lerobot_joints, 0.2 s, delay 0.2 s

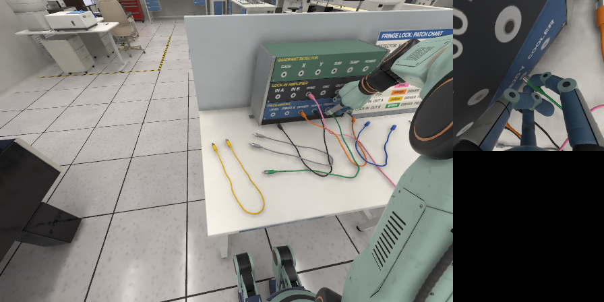R joints 39 16 78 33 55 127, 560 -304 922, 49 1 -87, -87 -4 -49, 18, tips 0 29 108, 11 5 143, -9 5 142. Torso joints 36. Base. Head -9 49. Camera 94 198 1276, 65 -10 -75, -15 -99 0
{"j1.pos": 39.1, "j2.pos": 15.9, "j3.pos": 77.6, "j4.pos": 32.5, "j5.pos": 55.3, "j6.pos": 127.1, "grip.pos": 13, "thumb_x.pos": 0.0, "thumb_y.pos": 29.1, "thumb_z.pos": 108.2, "index_x.pos": 11.5, "index_y.pos": 5.1, "index_z.pos": 143.4, "middle_x.pos": -8.8, "middle_y.pos": 4.7, "middle_z.pos": 142.4, "t1.pos": 36.4, "forward.pos": 0.0, "left.pos": 0.0, "turn_left.pos": 0.0, "pan.pos": -8.6, "tilt.pos": 48.8}

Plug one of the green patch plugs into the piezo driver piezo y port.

{"j1.pos": 38.7, "j2.pos": 16.5, "j3.pos": 76.9, "j4.pos": 32.5, "j5.pos": 55.1, "j6.pos": 127.5, "grip.pos": 2, "thumb_x.pos": 0.0, "thumb_y.pos": 29.3, "thumb_z.pos": 108.7, "index_x.pos": -5.8, "index_y.pos": -3.2, "index_z.pos": 132.6, "middle_x.pos": 8.6, "middle_y.pos": -2.9, "middle_z.pos": 130.8, "t1.pos": 36.3, "forward.pos": 0.0, "left.pos": 0.0, "turn_left.pos": 0.0, "pan.pos": -8.8, "tilt.pos": 48.8}
